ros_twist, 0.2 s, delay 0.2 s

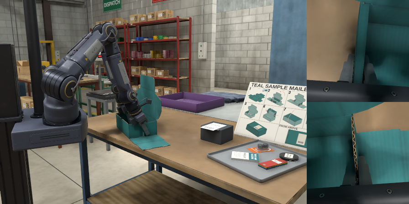R 472 -81 24, 44 2 -90, 3 -100 -1, 3. L 453 152 26, 30 1 -95, 3 -100 0, 12. Base. Camera 22 -1326 443, 36 91 -19, 93 -37 -2

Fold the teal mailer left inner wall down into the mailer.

right_twist: {linear: {x: 0.000, y: 0.000, z: 0.000}, angular: {x: 0.00, y: 0.00, z: 0.00}}
right_gripper: {position: 0.000}
left_twist: {linear: {x: -0.002, y: -0.001, z: -0.003}, angular: {x: 0.02, y: 0.01, z: 0.00}}
left_gripper: {position: 0.004}
cmd_vel: {linear: {x: 0.000, y: 0.000}, angular: {z: 0.00}}
